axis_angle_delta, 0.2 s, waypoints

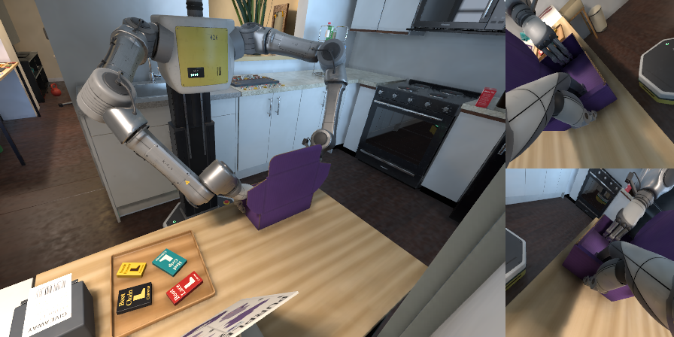R 581 -76 825, -2 1 -100, -5 100 1, 3, tips 19 52 132, 25 72 134, 6 71 135, -11 70 131. L 585 172 824, 1 16 -99, 1 99 16, 9, tips 18 -46 133, 24 -71 134, 7 -72 133, -11 -72 131. Base. Camera 1099 -415 1397, -69 49 -53, 55 83 5

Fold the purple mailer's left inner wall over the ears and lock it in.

right position: 0.0 -0.1 -0.9; rotation: -0.68 -0.20 -0.70 0.8; gripper: 0.0; thumb: 0.2 2.3 -1.2; index: -0.1 -1.3 -0.4; middle: 0.0 -0.7 -0.3; ring: 0.0 -0.4 -0.1
left position: 0.0 0.0 3.0; rotation: -0.21 0.98 -0.02 0.1; gripper: 1.0; thumb: 0.0 0.0 -0.1; index: 0.0 -0.1 0.0; middle: 0.0 -0.2 0.0; ring: 0.0 -0.1 0.0
base: 0.0 0.0 0.0
